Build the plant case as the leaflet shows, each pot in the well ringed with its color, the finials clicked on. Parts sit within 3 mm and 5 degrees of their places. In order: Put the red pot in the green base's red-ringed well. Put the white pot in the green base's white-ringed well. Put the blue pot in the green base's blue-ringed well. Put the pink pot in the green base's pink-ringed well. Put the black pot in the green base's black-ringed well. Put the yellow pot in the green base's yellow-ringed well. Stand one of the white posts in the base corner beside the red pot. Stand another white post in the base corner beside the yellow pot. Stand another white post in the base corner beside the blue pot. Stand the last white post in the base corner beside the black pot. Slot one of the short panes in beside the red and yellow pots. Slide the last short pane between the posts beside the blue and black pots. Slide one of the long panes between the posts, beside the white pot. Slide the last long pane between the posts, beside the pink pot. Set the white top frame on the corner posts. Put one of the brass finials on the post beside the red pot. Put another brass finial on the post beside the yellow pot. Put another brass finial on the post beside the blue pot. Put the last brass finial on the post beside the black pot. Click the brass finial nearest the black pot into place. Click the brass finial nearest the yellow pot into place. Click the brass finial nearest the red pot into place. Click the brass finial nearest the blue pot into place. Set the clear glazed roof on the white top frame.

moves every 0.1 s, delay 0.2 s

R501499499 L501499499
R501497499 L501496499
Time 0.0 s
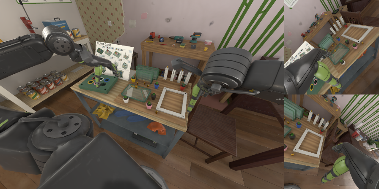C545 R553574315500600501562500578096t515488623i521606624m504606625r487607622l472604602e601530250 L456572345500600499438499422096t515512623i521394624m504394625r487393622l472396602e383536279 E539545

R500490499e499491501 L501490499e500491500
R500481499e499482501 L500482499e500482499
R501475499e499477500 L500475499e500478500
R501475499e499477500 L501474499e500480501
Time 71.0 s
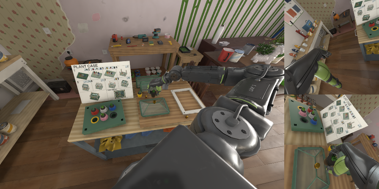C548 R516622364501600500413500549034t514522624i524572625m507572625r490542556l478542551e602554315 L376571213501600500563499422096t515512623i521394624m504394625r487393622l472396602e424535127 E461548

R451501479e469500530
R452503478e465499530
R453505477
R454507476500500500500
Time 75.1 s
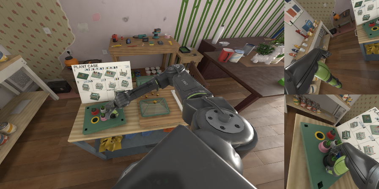C548 R448644335500600499413500549037t514521624i524573625m507573625r490542556l478542551e540570345 L376572213501600500563499422096t515512623i521394624m504394625r487393622l472396602e425535127 E461548

Rr500499506l500498503
Rr500499504l501498506
R501492501
R501481501r500500502l501499504
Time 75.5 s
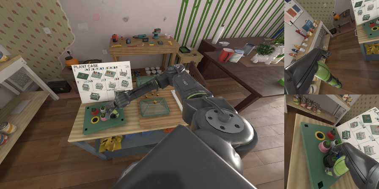C548 R448644335500600499413500549048t515516624i524579625m507579625r490541560l478540554e540570345 L376572213501600500563499422096t515512623i521394624m504394625r487393622l472396602e425535127 E461548

R505469505501497500500r500500502l500500502e508478504
R512460511502492500500
R520462519502488500500t500498500i500501500m500502500r500500502l500500501
R525473525503485500500r500500502
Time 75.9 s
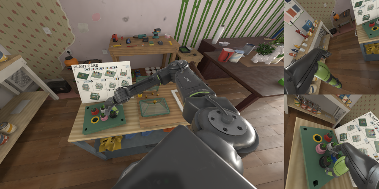C548 R450634337500600500411500546048t515515624i524579625m507579625r490540563l479539559e542565346 L376571213501600500563499422096t515512623i521394624m504394625r487393622l472396602e425535127 E461548

R528485528503483500500
R528493529503482500500i500501500r500500502
R528498530504482500500
R528501530504482500500
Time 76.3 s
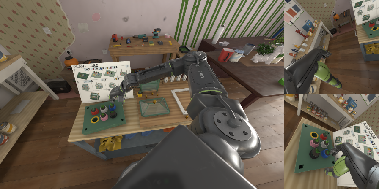C548 R460624348499600504403498524051t515514624i524580625m507580625r490540565l479539560e556555345 L376571213501600500563499422096t515512623i521394624m504394625r487393622l472396602e425535127 E461548

R528503530504481500500
R528505529504481500500
R528507529505482500500e512507495
R528508529505482500500e507506497
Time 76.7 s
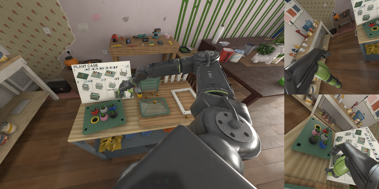C548 R472625361497599510400498496052t515514624i524580625m507580625r490540566l479539560e566553342 L376571213501600500563499422096t515512623i521394624m504394625r487393622l472396602e425535127 E461548

R528509529504481500500
R528510529504481500500
R526509527504483500500
R522508523504485500500
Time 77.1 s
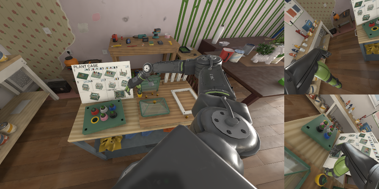C548 R484629374494599515405499470052t515514624i524580625m507580625r490540566l479539560e570557341 L376571213501600500563499422096t515512623i521394624m504394625r487393622l472396602e425535127 E461548

R517506518503488500500
R511504512502491500500
R507502506501495500500
R503500502
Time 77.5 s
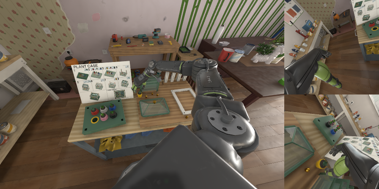C548 R493633384490598517413500451052t515514624i524580625m507580625r490540566l479539560e568561341 L376571213501600500563499422096t515512623i521394624m504394625r487393622l472396602e425535127 E461548

R501499500
hold
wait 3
R499500499
hold
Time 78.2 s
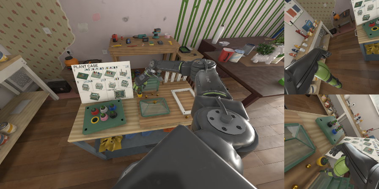C548 R494633385490598517414500448052t515514624i524580625m507580625r490540566l479539560e567562341 L376571213501600500563499422096t515512623i521394624m504394625r487393622l472396602e425535127 E461548

hold
hold
R500508499501500500500
R500518499
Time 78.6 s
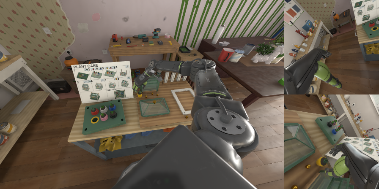C548 R494633385490598518414500448052t515514624i524580625m507580625r490540566l479539560e567562341 L376571213501600500563499422096t515512623i521394624m504394625r487393622l472396602e425535127 E461548

R500524499
R500524500e493508501
R500520500
R500514500
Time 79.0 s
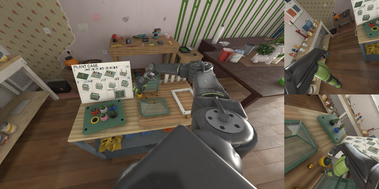C548 R493640385490598518414501449052t515514624i524580625m507580625r490540566l479539560e565565341 L376571213501600500563499422096t515512623i521394624m504394625r487393622l472396602e425535127 E461548

R501507499
hold
hold
Rt500506500i500494500m500494500
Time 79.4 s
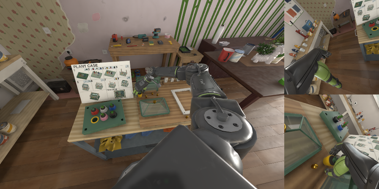C548 R493646385490598518414501448052t515514624i524580625m507580625r490540566l479539560e563567342 L376571213501600500563499422096t515512623i521394624m504394625r487393622l472396602e425535127 E461548

Rt500512500i500488500m500488500
Rm500488500
Rt500504500i499498500m500499500r500500499l500500499
Rt501507498i499499499m499499499r500500497l500500497
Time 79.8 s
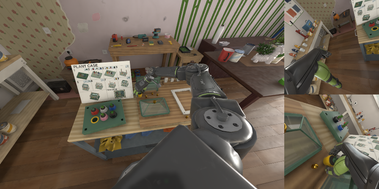C548 R493646385490598518414501448037t515521624i524572626m507573625r490540566l479539560e563567342 L376571213501600500563499422096t515512623i521394624m504394625r487393622l472396602e424535127 E461548

Rt501508498l501500497
Rt501509499i500495499m500495499r500500497
Rt500507499i500494499r500500497l501501497
hold
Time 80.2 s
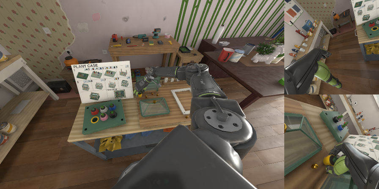C548 R493646385490598518414501448035t515523624i524573625m506573625r491540564l479539557e563567342 L376571213501600500563499422096t515512623i521394624m504394625r487393622l472396602e424535127 E461548

Rr499500497
Rr499500497l500500498
R500497499
R498486498r500501497l500500498
R495473496500501500500
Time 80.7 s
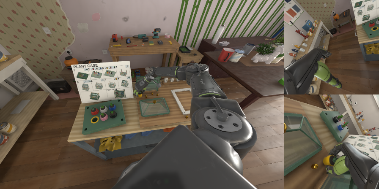C548 R493646385490598518414501448034t515523624i524571625m507572625r490540560l479540554e563567342 L376571213501600500563499422096t515512623i521394624m504394625r487393622l472396602e425535127 E461548

R487464489500504500500
R479462482500507500500i499496500r500501499l500501499
R472465477500509500500e505480500
R467470473500510500500e499480502
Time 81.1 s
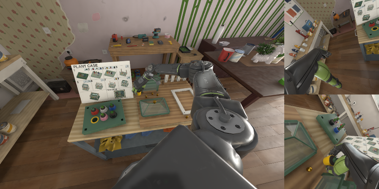C548 R490637383490598519413501451034t515522624i524571625m507572625r490541557l479540552e566563341 L376571213501600500563499422096t515512623i521394624m504394625r487393622l472396602e424535127 E461548

R464475471500510500500r500501499l500501499
R463479470499511501500
R462481470499512501500
R462485469500512500500e476482507
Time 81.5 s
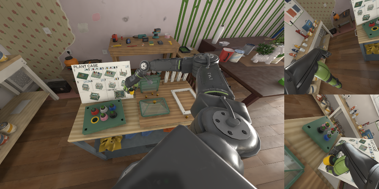C548 R477624372493598520407501464034t515523624i524571626m507572625r490542557l478541551e566555342 L376571213501600500563499422096t515512623i521394624m504394625r487393622l472396602e425535127 E461548

R461488468500512500500
R461490468499512500500
R461493468499512500500
R460495469500513501500
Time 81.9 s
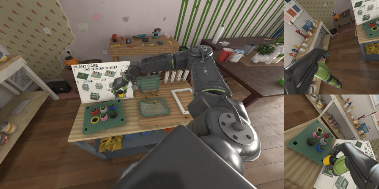C548 R460617358497598522402501480034t515523624i524571626m507572625r490542556l478542551e556548345 L376571213501600500563499422096t515512623i521394624m504394625r487393622l472396602e425535127 E461548

R460498469500513501500
R461502468500513500500
R462507469500512500500t499508499r499501500e449505496
R463511471500511501500
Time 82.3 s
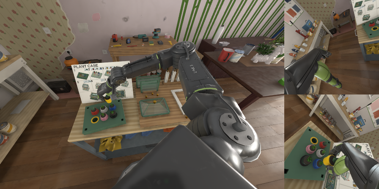C548 R442616344500598521400501498034t515523624i524571626m507572625r490542556l478542551e539546347 L376571213501600500563499422096t515512623i521394624m504394625r487393622l472396602e425535127 E461548

R468516474500510501500
R473520478500509501500
R480525483500507500500
R486528487500505500500
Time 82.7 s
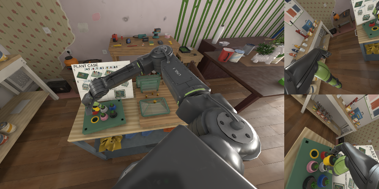C548 R426620332504598521401500515034t514522625i524571626m507572625r490543556l478542551e518550344 L376571213501600500563499422096t515512623i521394624m504394625r487393622l472396602e425535127 E461548

R492528492500503501500e484519492
R496524496500502501500e490514494
R500513499
hold
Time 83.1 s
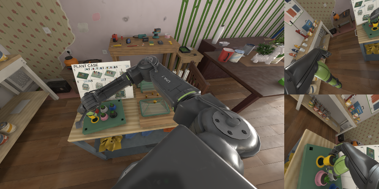C548 R419633326505598520403500523034t514522625i524571626m507572625r489543556l478542551e507560340 L376571213501600500563499422096t515512623i521394624m504394625r487393622l472396602e425535127 E461548

hold
R501498500
R501499500
R502502500
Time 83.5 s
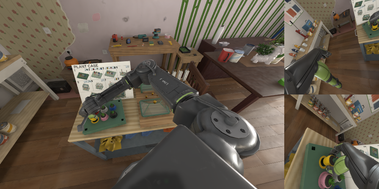C548 R418637325505598520403500524034t514522625i524571626m507572625r489543556l478542551e506562339 L376572213501600500563499422096t515512623i521394624m504394625r487393622l472396602e425535127 E461548

R503504500501500501500
R503504501
R502503500t501508498
R502503500
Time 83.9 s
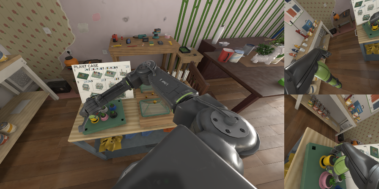C548 R419639325505598521403499524034t514522625i524571626m507572625r489543556l478542551e506563339 L376572213501600500563499422096t515512623i521394624m504394625r487393622l472396602e425535127 E461548

R501505499
R501507500
R501508500
R502507500
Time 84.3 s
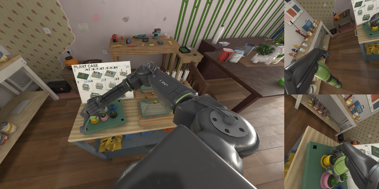C548 R419641326505598521403499524034t514523624i524571626m507572625r489543556l478542551e506565339 L376572213501600500563499422096t515512623i521394624m504394625r487393622l472396602e425535127 E461548

R502505500
hold
hold
R501500500
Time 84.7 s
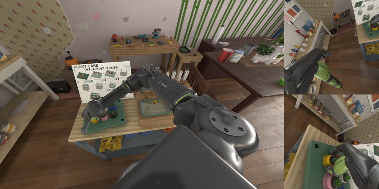C548 R419644326504598521403499524034t514522624i524571626m507572625r489543556l478542551e506567339 L376572213501600500563499422096t515512623i521394624m504394625r487393622l472396602e425535127 E461548

hold
Rt501506499i500497499m500497499
Rt500502500i500499500m500499500
Rt500499500i500501500m500501500
Rt500497500i500504500m500504500
Rt500495500i500506500m500506500
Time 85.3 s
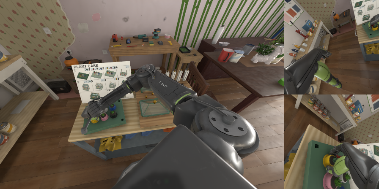C548 R419644326504598521403499524035t514522624i524571625m507572625r489543556l478542551e506567339 L376572213501600500563499422096t515512623i521394624m504394625r487393622l472396602e425535127 E461548

Rt500494500i500509500m500506500r500498503l500498504
Rt501496500i500508500m500503500r501497504l500499503
Ri500507500r500498506l501498506
R501498500l501499503
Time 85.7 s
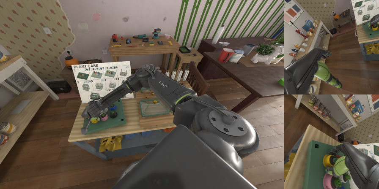C548 R419644326504598521403499524044t514517624i523575625m507577625r490543557l478541551e506567339 L376572213501600500563499422096t515512623i521394624m504394625r487393622l472396602e425535127 E461548

R501487500r500500503l500500502
R502473501i500499500r500500502l500500502
R510463507500502500500i500497500r500500502e510473508
R520459514500505500500t500504500i500495500m500496500r500500503l501499503
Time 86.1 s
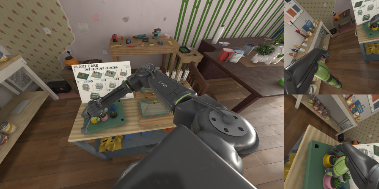C548 R419642326505598521403499524050t515515624i524582625m507578625r490540562l478539556e506566339 L376572213501600500563499422096t515512623i521394624m504394625r487393622l472396602e425535127 E461548

R531465522500507500500i500495500
R539474527499509500500i500495500
R543481531499511500500t500506499m500497499
R543484532500511500500t500499500i500499500m500499500e541487507
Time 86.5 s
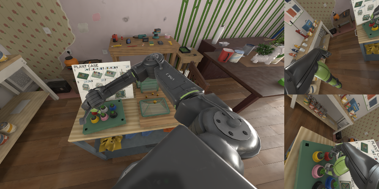C548 R427626332505598521405499530044t515518624i523578625m507576625r490540565l479539559e515555344 L377572213501600500563499422096t515512623i521394624m504394625r487393622l472396602e425535127 E461548

R543487532500511500500t500510499i500495500m500495499r500500499l500501499e540489504
R544489531500511499500t500498500i500499500m500501500r500500501l500501500e542492502
R545492531500511499500t500498500r500500501e541495499
R545492532500511500500i500502500r500500501l500500501e542496497 Le500499500
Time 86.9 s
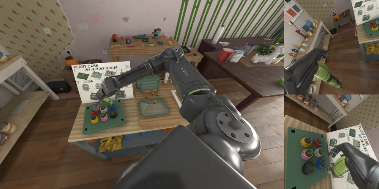C548 R445619345508598519411498546037t515521624i523574625m507573625r490540566l479539559e534551347 L376572213501600500563499422096t515512623i521394624m504394625r487393622l472396602e425535127 E461548

R545493533500511500500e543498495
R544493533500510500500e538497493
R544497533500511499500 Le500500501
R544496533500511500500e535501489
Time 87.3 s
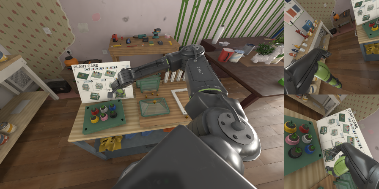C548 R464616360511598518420499560040t515520624i523574625m507574625r490540567l478539560e553549346 L376572213501600500563499422096t515512623i521394624m504394625r487393622l472396602e425535127 E461548

R545496532500511500500e533500488
R544493532500511500500
R544496533500511500500
R544497533500511500500
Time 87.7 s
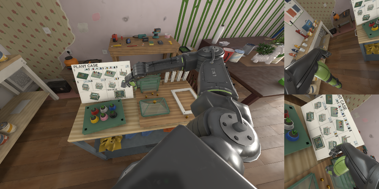C548 R484614374514598515431499572040t515519624i523574625m507574625r490540567l478539560e569549341 L376571213501600500563499422096t515512623i521394624m504394625r487393622l472396602e425535127 E461548

R544497533500511499500
R544497533500511500500
R544497533500511500500
R544498533500511500500
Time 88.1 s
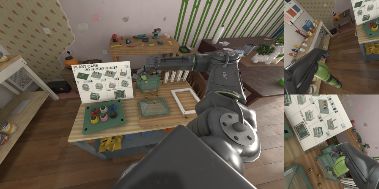C548 R503613388517598512444500583040t515519624i523574625m507574625r490540567l478539560e579551336 L376572213501600500563499422096t515512623i521394624m504394625r487393622l472396602e425535127 E461548

R544498533500511500500
R544497533501511499500e506498496 Le500501500
R544497532501511499500e503497498
R543496532500511500500
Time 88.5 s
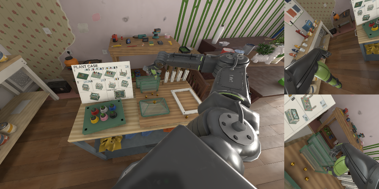C548 R522613403518598508459500591040t515519624i523574625m507574625r490540567l478539560e585552332 L376572213501600500563499422096t515512623i521394624m504394625r487393622l472396602e425535127 E461548

R541496531500510500500
R538496529501510500500
R532496523501508500500
R525496518500506500500
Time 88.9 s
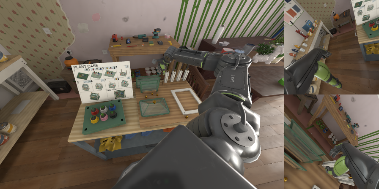C548 R541611417519598505474500597040t515519624i523574625m507574625r490540567l478539560e585551332 L376571213501600500563499422096t515512623i521394624m504394625r487393622l472396602e425535127 E461548

R517496513500504499500
R510497508501503499500
R505498503
hold
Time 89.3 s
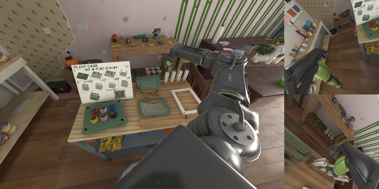C548 R553610426520598503484500599040t515519624i523574625m507574625r490540567l478539560e583551333 L376571213501600500563499422096t515512623i521394624m504394625r487393622l472396602e424535127 E461548

R500498499500500500500
hold
R499500499
R499509499500501500500
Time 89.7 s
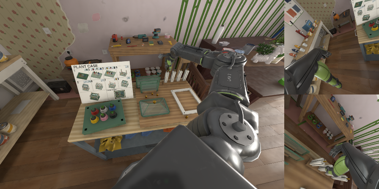C548 R554610427520598503485500599040t515519624i523574625m507574625r490540567l478539560e583551333 L376571213501600500563499422096t515512623i521394624m504394625r487393622l472396602e425535127 E461548

R499519499
R499525499
R500526499499500499500
R500521499e494502505
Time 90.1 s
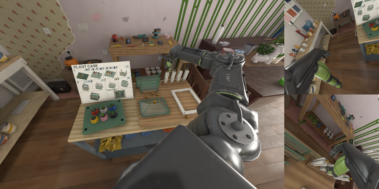C548 R554614427520598503486500599040t515519624i523574625m507574625r490540567l478539560e582552334 L376571213501600500563499422096t515512623i521394624m504394625r487393622l472396602e425535127 E461548

R500515499e496500503
R499506500
hold
R500498499
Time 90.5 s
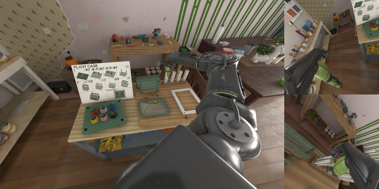C548 R554624426521598502486501599040t515519624i523574625m507574625r490540567l478539560e579554335 L376572213501600500563499422096t515512623i521394624m504394625r487393622l472396602e425535127 E461548

Rt500506500i500494500m500495500
Rt500512500i500488500m500489500
Rt500508500i500492500m500492500
Ri500498500m500499500r500500499l501500499
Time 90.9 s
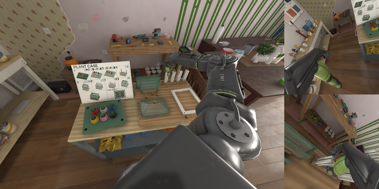C548 R554624426521598502486501599038t515520624i523573625m507574625r490540567l478539560e579554335 L376571213501600500563499422096t515512623i521394624m504394625r487393622l472396602e425535127 E461548

Rt501508498i499497499m500497499r500500497l501500498
Rt501514496i499493498m499494498l501500497
Rr500500497
Rr500500497l501500497
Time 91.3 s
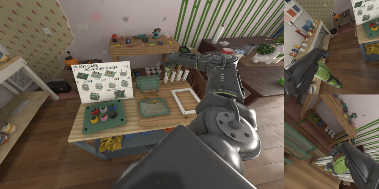C548 R554624426521598502486501599023t515529624i523566625m507567625r490540566l479539559e579554335 L376571213501600500563499422096t515512623i521394624m504394625r487393622l472396602e425535127 E461548

Rm500494498r500500497
Rr500500497l500500498
Rr500500497l500500498
hold
